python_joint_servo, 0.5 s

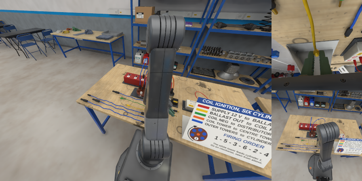R joints -22 33 133 -57 53 -17, 333 -89 80, -1 -72 -69, 100 -1 0, 11. Torso joints 453. Base. Head 22 44. Camera -93 31 659, 67 26 -70, 37 -93 0
arm.servo_j([-0.381, 0.568, 2.326, -0.987, 0.924, -0.289])
arm.gripper.move(0.011)
torso.move(0.453)
base.move(0.000, 0.000, 0.000)
head.move(0.377, 0.772)

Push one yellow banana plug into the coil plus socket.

arm.servo_j([-0.160, 0.317, 2.073, -0.540, 0.949, -1.000])
arm.gripper.move(0.000)
